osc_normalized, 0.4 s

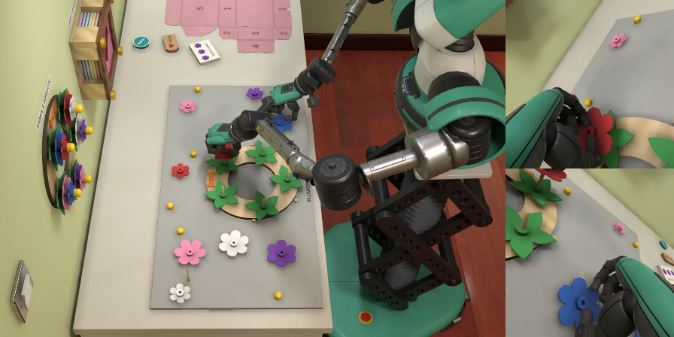R 385 -211 25, 1 0 -100, 99 -11 1, 16, tips 17 25 106, 17 68 108, 6 44 74, -10 40 66, -21 39 60. L 549 -43 70, 0 0 -100, -86 52 0, 5, tips 17 -31 106, 19 -59 108, 6 -44 70, -10 -41 62, -22 -40 56. Base. Camera 521 1194 1491, -3 -64 -77, -100 1 2

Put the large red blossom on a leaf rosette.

[0.000, 0.000, 0.000, 0.000, 0.000, 0.000, 0.67, 0.000, 0.000, 0.000, 0.000, 0.000, 0.000, 0.000, 0.000, 0.000, 0.000, 0.000, 0.000, 0.000, 0.000, 0.000, 0.001, 0.003, -0.044, 0.001, 0.000, -0.010, 0.96, 0.002, -0.009, -0.004, 0.000, 0.007, 0.000, 0.000, 0.000, 0.000, 0.000, 0.000, 0.000, 0.000, 0.000, -0.007, 0.000, 0.000, 0.000]
